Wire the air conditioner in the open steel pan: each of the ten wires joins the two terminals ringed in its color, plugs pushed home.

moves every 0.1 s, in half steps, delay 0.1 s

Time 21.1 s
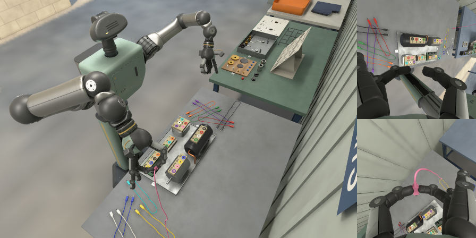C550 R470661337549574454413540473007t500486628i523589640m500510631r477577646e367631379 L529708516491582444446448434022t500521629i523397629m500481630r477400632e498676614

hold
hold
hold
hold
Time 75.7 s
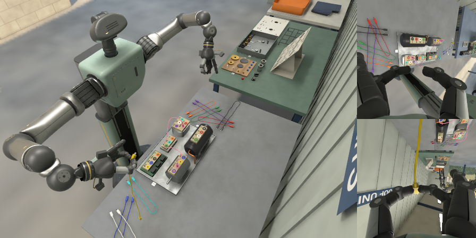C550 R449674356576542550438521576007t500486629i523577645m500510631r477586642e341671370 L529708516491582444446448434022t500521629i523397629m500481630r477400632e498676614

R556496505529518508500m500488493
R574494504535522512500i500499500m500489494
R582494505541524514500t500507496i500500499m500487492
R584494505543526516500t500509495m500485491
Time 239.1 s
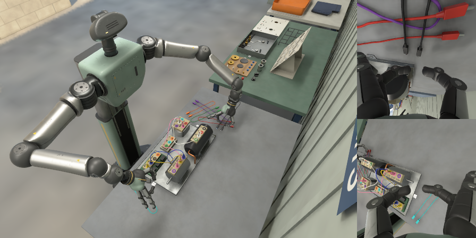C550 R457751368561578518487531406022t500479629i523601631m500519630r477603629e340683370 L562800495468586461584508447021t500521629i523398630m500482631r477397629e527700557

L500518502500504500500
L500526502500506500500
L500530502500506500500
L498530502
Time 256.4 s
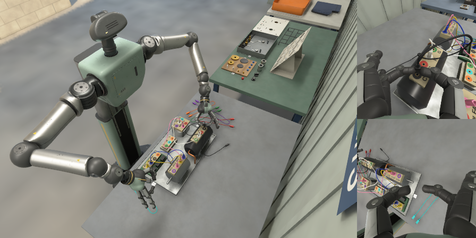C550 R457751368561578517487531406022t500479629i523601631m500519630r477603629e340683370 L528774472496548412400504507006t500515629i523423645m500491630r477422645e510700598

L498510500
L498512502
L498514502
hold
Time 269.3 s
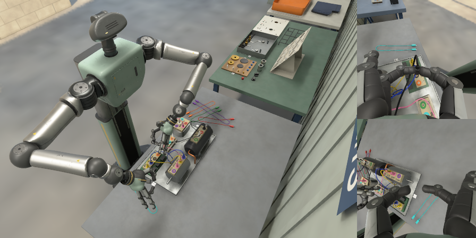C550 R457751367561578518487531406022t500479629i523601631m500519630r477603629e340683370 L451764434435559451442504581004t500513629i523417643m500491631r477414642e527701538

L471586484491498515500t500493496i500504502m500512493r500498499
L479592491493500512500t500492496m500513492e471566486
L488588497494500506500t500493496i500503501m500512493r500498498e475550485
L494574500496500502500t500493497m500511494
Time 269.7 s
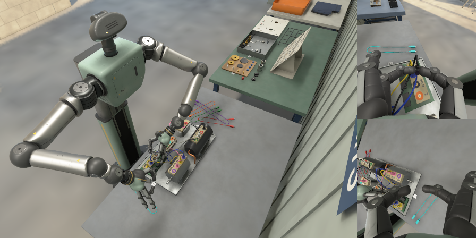C550 R457751368561578518487531406022t500479629i523601631m500519630r477603629e340682370 L446782430430550448442503581004t500513629i523420644m500491631r477413641e522715535

L498554502i500502500r500499499
L498530504i500501500r500504502
L500512504r500505503
hold
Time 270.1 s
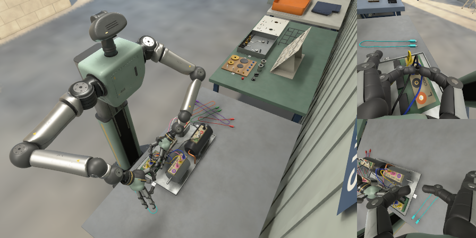C550 R457751368561578518487531406022t500479629i523601631m500519630r477603629e340682370 L445792430430549447441504581004t500514629i523423645m500491631r477415642e518722533

hold
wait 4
L502498502
hold
L500498502
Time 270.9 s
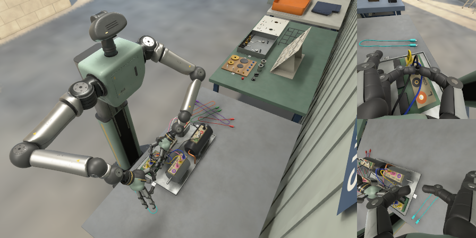C550 R457751368561578518487531406022t500479629i523601631m500519630r477603629e340682370 L446792430430549447441504581005t500514629i523423645m500491631r477418644e518722533

hold
L500498504
L509502510
L515508515500500502500
L513508513
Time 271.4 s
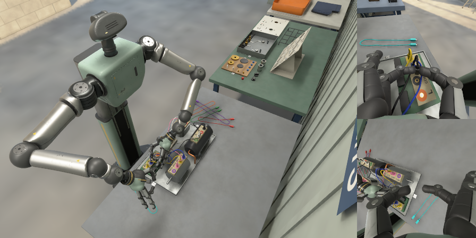C550 R457751367561578518487531406022t500479629i523601631m500519630r477603629e340682370 L447793431430549447441503581005t500514629i523423645m500491631r477418644e518722534

L508504508
L502508504
L500514504
L498514504
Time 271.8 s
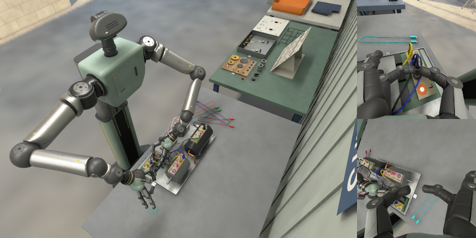C550 R457751368561578518487531406022t500479629i523601631m500519630r477603629e340682370 L449795432430548448441503581005t500514629i523423645m500491631r477418644e518723535

L498510502
L498508502
hold
L500506504502500500500t500492496m500514492r500501500
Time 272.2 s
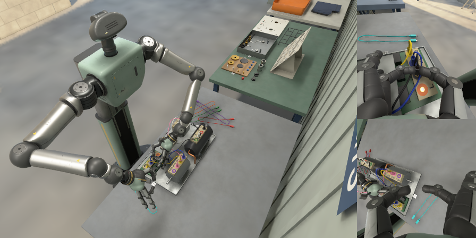C550 R457751368561578518487531406022t500479629i523601631m500519630r477603629e340682370 L448797432430548447441503581004t500513629i523423645m500491631r477418644e517724535

Lt500491494m500516490
Lt500489494m500518489r500501500
Lt500488493m500519487r500502501
L500504504t500485490i500499500m500524482
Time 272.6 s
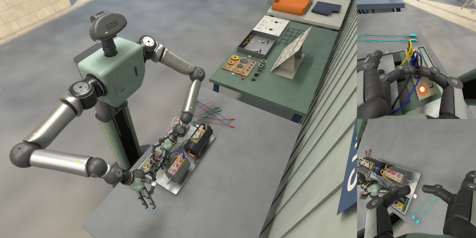C550 R457751368561578518487531406022t500479629i523601631m500519630r477603629e340682370 L448797432430548448442502581004t500513629i523423645m500491631r477419644e517724534

L500498504t500479484i500498500m500532471
L500492504t500478484i500499500m500533470r500501500
L500492502t500478483i500501500m500533469r500501500
L500494504t500480486i500502501m500530474r500502501
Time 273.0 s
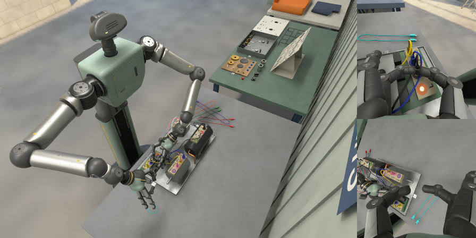C550 R457751367561578518487531406022t500479629i523601631m500519630r477603629e340683370 L449796432430549448441502581004t500513629i523421645m500491631r477421645e518723535

L497498510t500483488i500505502m500527479r500506502
L493498514t500486491i500506502m500523484r500506503e504496504
L491500519t500488493i500504501m500519487r500504501
L493498516i500499500r500499500
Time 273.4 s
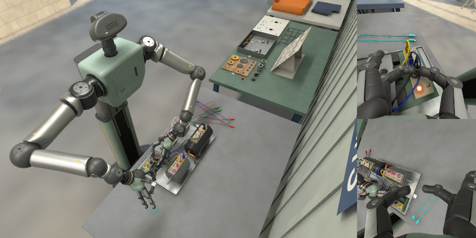C550 R457751368561578518487531406022t500479629i523601631m500519630r477603629e340683370 L448796434430549448441502581004t500513629i523426647m500491631r477426647e518723536

L497498512
Li500497499r500497499
L502498496
L505496486
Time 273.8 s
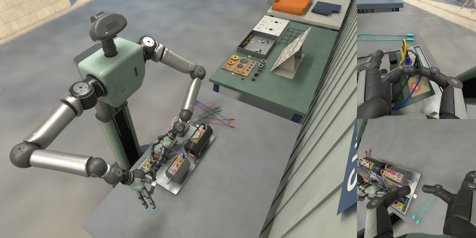C550 R457751368561578518487531406022t500479629i523601631m500519630r477603629e340683370 L447796435430549448441502581004t500513629i523424646m500491631r477424646e518723537

L507496486
L506498492
L502502498
L500504502
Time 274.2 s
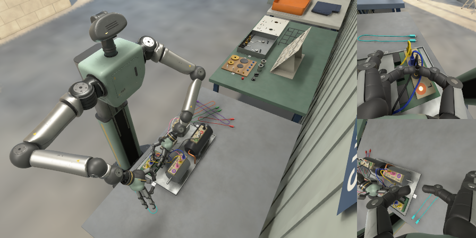C550 R457751367561578518487531406022t500479629i523601631m500519630r477603629e340683370 L448796433430549448441502581004t500513629i523424646m500491631r477424646e518723535

L498506504
L498508502
L498512502
L500516504t500486491i500499499m500523484r500499499
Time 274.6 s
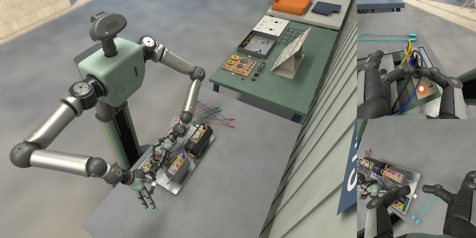C550 R457751368561578518487531406022t500479629i523601631m500519630r477603629e340683370 L448797433430548448442502581004t500513629i523424646m500491631r477424646e518724535

Lt500484490m500526481
L500512504t500482487m500528477
Lt500480486i500499500m500531474
Lt500478483m500533470
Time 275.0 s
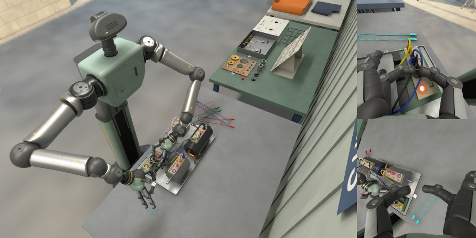C550 R457751368561578518487531406022t500479629i523601631m500519630r477603629e340683370 L448798433430548448442503581004t500513629i523423645m500491631r477423645e517724534

Lt500477482m500534468
hold
hold
hold
hold
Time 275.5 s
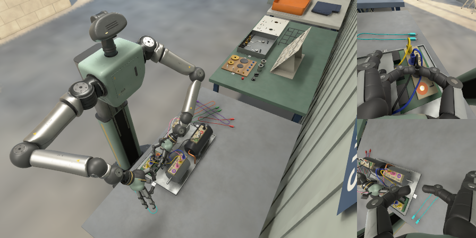C550 R457751368561578518487531406022t500479629i523601631m500519630r477603629e340683370 L448798433430548448442502581004t500513629i523422645m500491631r477423645e517724534

L498504504
hold
hold
hold
hold
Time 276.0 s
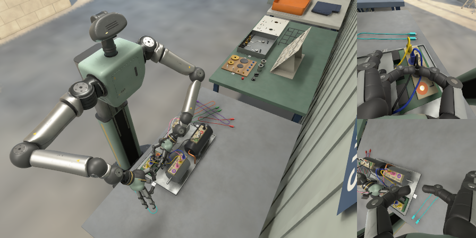C550 R457751368561578518487531406022t500479629i523601631m500519630r477603629e340683370 L448799433430549448441502581004t500513629i523422645m500491631r477423645e517724534

hold
L498506504
L498510504
L500514504
L498518504
hold
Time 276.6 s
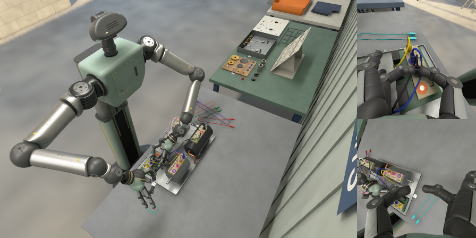C550 R457751368561578517487531406022t500479629i523601631m500519630r477603629e340683370 L448799433430548448442503581004t500513629i523422645m500491631r477423645e517725534

hold
L500510504
L500502504t500478483m500534469r500499500
L498500504t500484488i500494497m500526478r500493497
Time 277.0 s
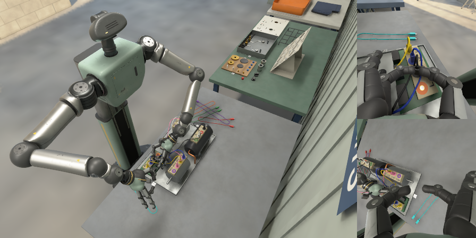C550 R457751368561578518487531406022t500479629i523601631m500519630r477603629e340683370 L448799433430548448442503581004t500513629i523422645m500491631r477423645e517725534

Lt500496496i500486492m500508492r500486492
Lt500505500i500478486m500493499r500482489
Lt500507500i500482488m500491499r500484489
Lt500508501i500487491m500490501
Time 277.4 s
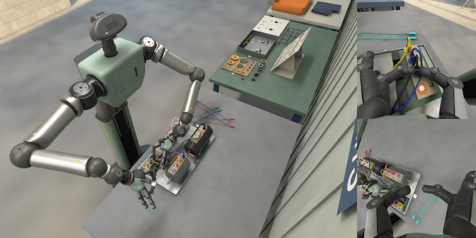C550 R457751368561578518487531406022t500479629i523601631m500519630r477603629e340683370 L448799433430549448441502581011t500515628i523403634m500487630r477406635e517725535

Lm500494501r500493495
Lt500505501m500498501
L502496502r500496497
L502480504t500504500i500498498e508486500
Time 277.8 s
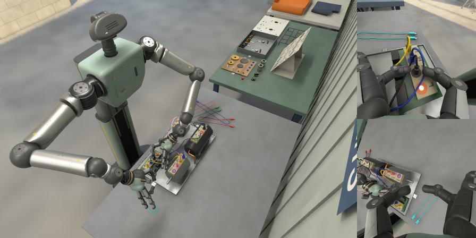C550 R457751367561578518487531406022t500479629i523601631m500519630r477603629e340683370 L448799433430549448441502581022t500521629i523399630m500481631r477399630e517725535

L506462506i500498498r500499499e514476507
L517452515t500499500e517470519
L531450524e520466533
L544448534t500497500e522460543
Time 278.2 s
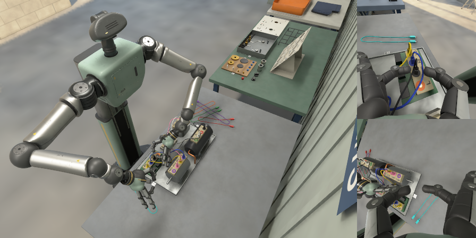C550 R457751367561578518487531406022t500479629i523601631m500519630r477603629e340682370 L452790436430549448441502581023t500522629i523399631m500482631r477397629e521718539

L552444541500500500500e525452549
L561432547502500496500
L565420552505500490500
L570412560511500481500
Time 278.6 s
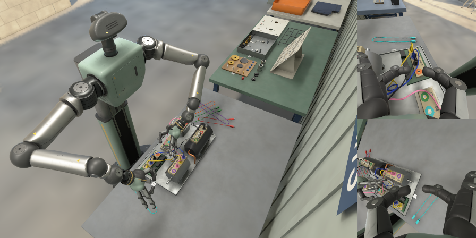C550 R457751368561578518487531406022t500479629i523601631m500519630r477603629e340683370 L465776445432552448441503581021t500520629i523399631m500482631r477398629e526706552

L570414566513500477500
L568434570515502475500e507416556
L566458574515502475500e501430550
L575478582516502471500e495438550
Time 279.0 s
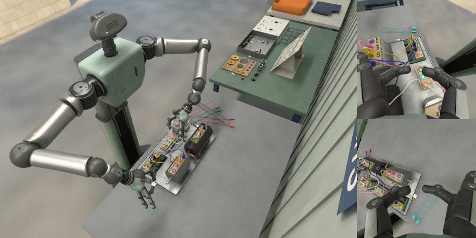C550 R457751368561578518487531406022t500479629i523601631m500519630r477603629e340683370 L478762458442567454442505581021t500520629i523399631m500482631r477397629e528692563

L583490589520500469500
L590496595522500465500
L590500597522502463500
L588500597524502461500
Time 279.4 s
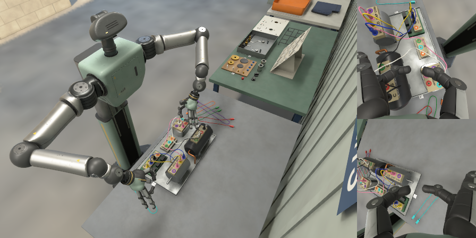C550 R457751368561578518487531406022t500479629i523601631m500519630r477603629e340682370 L496761478460584464443508582021t500520629i523399631m500482631r477397629e525681575

L590500599526502458500e486466527
L592502597526502458500e487470523
L592504597526502458500e487482523
L588514595526502460500e491492519
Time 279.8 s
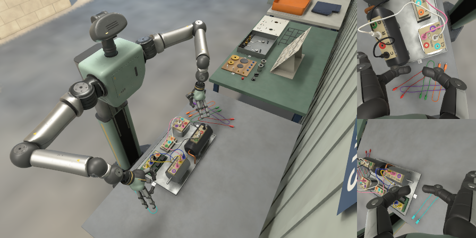C550 R457751368561578518487531406022t500479629i523601631m500519630r477603629e340683370 L516761499487597480445510583021t500520629i523399631m500482631r477397629e521674584

L583528593526502460500e493502518
L583546591524502461500e495510510
L579560584524502463500
L577568584522500465500
